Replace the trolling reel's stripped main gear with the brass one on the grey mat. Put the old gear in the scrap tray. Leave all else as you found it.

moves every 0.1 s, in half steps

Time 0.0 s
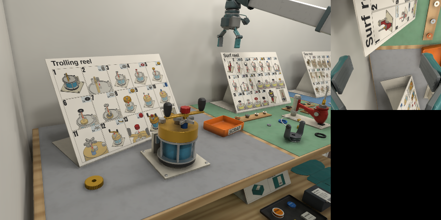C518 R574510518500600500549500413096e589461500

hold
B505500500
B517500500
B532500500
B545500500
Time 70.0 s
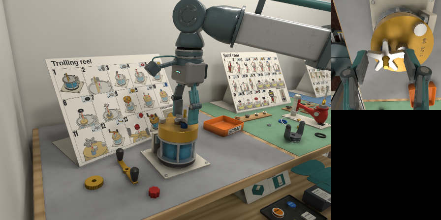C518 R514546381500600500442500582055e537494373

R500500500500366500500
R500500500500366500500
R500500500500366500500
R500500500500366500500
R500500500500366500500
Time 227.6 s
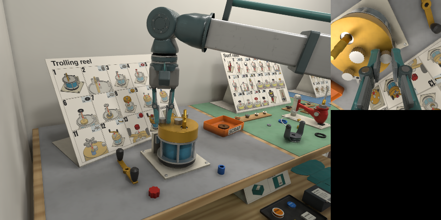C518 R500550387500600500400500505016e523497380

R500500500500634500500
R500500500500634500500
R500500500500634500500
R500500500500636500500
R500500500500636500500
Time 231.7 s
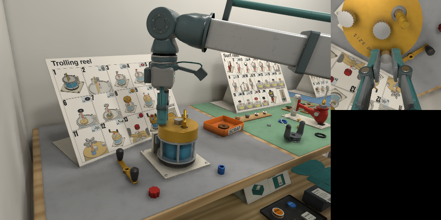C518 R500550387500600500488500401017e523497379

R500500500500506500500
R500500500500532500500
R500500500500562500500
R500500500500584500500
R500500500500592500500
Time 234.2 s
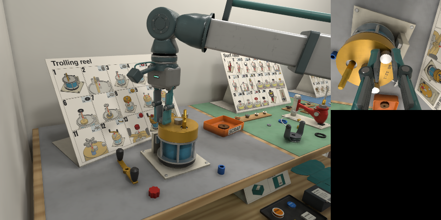C518 R500550387500600500425500566016e523497380

hold
hold
R500500500500498500510
hold
hold
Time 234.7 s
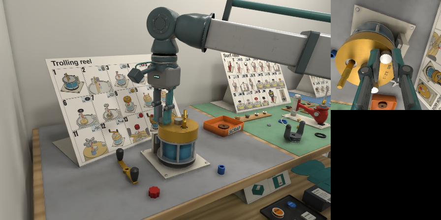C518 R500550387500600500423500564022e523497380

hold
hold
R500494500
R500488500
R500472500500486500500
R500456500500470500500
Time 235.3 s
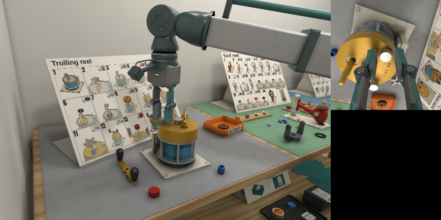C518 R500548387500600500422500563027e523495380

R500454500500440500500
R502464500500410500500
R506480503500388500500
R511490507500376500500
R515496510500370500500
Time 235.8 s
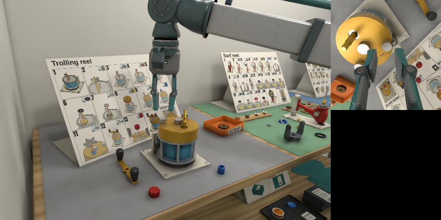C518 R501541388500600500400500502027e524489380

R519500512500368500500
R519500510500368500500
R521500510500368500500
R521500510500366500500
R521500512500366500500
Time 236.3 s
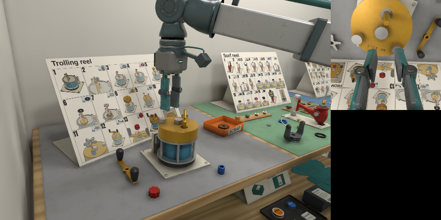C518 R505541390500600500443500418027e528489382

R521500512500366500500
R521500512500368500500
R521500512500368500500
R521500512500368500500
R521500512500368500500
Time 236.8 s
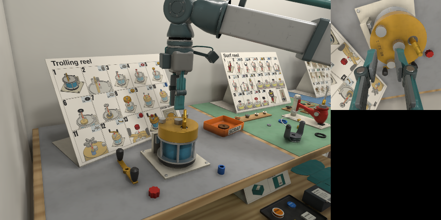C518 R510541393500600500538500408027e533489384

R519500512500368500500
R519500512500366500500
R521500512500366500500
R519500510500368500500
R517500510500368502500
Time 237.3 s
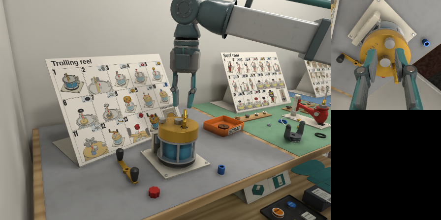C518 R514541395500600500598500482027e537489386

R511506507500368502500
R508514505500370500500
R504524500500382500500
R502532500500402500500
R500534500500432500500
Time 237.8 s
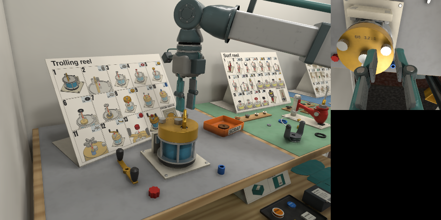C518 R516544396500600499575500567027e538492387

R500528500500462500500
R500522500
R500516500500494500500
R500510500
hold
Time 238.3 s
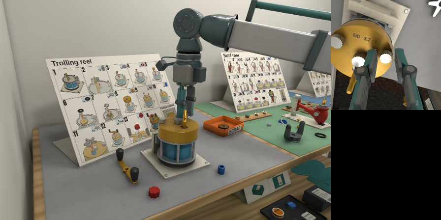C518 R516549396500600499562500579027e538497387

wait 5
R498500498
hold
hold
R500500500
hold
hold
